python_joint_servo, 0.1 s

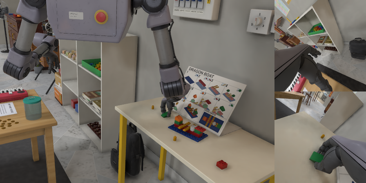R joints -4 17 84 43 -52 -45, 420 -328 17, 0 0 -100, 84 54 0, 26, tips 15 27 124, 22 67 125, 5 67 125, -11 40 64, -27 38 57. L joints 1 25 109 21 -71 9, 487 386 219, 0 0 -100, -100 0 0, 96, tips 15 12 123, 26 -105 124, 5 -106 125, -16 -106 122, -40 -102 103. Torso joints 547. Base. Camera -952 -258 647, 94 8 -34, 10 -99 5
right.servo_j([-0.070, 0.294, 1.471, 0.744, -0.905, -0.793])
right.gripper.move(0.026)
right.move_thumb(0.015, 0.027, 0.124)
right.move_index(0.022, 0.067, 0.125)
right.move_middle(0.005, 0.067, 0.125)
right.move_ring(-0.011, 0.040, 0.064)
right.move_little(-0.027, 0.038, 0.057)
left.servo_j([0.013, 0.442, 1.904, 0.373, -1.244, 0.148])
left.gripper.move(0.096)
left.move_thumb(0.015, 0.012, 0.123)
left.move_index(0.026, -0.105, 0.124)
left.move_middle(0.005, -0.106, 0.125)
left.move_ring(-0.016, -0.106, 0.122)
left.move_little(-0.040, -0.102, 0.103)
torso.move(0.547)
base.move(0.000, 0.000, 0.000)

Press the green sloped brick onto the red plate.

right.servo_j([-0.094, 0.318, 1.540, 0.750, -0.942, -0.768])
right.gripper.move(0.011)
right.move_thumb(0.019, 0.061, 0.110)
right.move_index(0.020, 0.047, 0.118)
right.move_middle(0.005, 0.048, 0.117)
right.move_ring(-0.011, 0.040, 0.061)
right.move_little(-0.027, 0.038, 0.055)
left.servo_j([0.012, 0.441, 1.905, 0.372, -1.245, 0.148])
